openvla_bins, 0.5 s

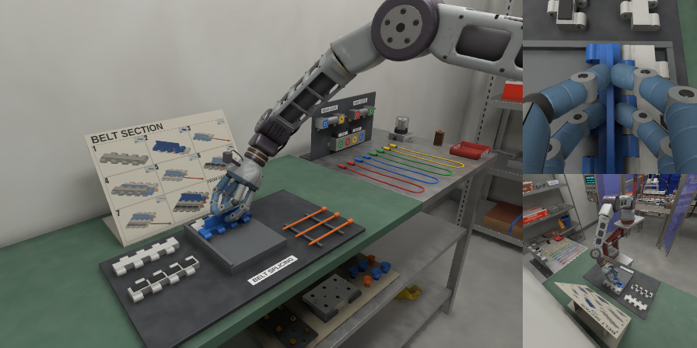R -97 97 823, -52 85 -8, -64 -32 70, 0, tips 18 -5 146, 18 8 146, -18 9 147, -18 -9 147. Base. Camera 490, -3 -92 -39

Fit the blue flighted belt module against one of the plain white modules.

128 130 128 129 128 128 0 128 122 128 128 133 129 128 132 129 128 123 129 128 128 128
